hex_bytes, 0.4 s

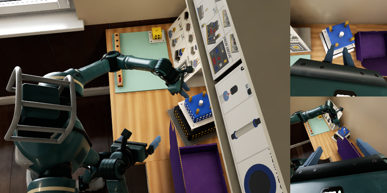R -27 1108 485, 41 56 72, 91 -33 -26, 110. L 168 1355 817, 53 85 -8, -16 0 -99, 28. Base. Camera 1623, -1 86 51, 100 1 0

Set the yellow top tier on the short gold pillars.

800800800800800800000800800800800800800BF67DD918800
